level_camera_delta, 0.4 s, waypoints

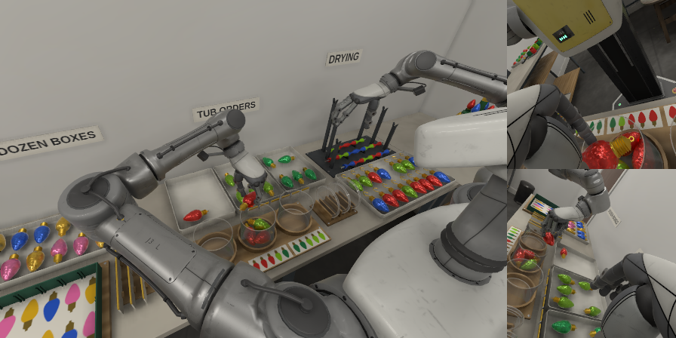R 349 371 725, -17 99 -1, -98 -17 -8, 104, tips 9 -10 133, 25 112 135, 7 113 135, -11 113 131. L -1 517 512, 3 100 3, -83 1 56, 20, tips 14 -24 134, 16 -72 135, 7 -48 68, -12 -47 60. Base. Camera 685, 1 62 78, 100 -2 0

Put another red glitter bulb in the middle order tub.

R500500500t500500500i500500500m500500500r500500500 L522543479502525509485t501489498i501511497m500500500r500500500 B500500500
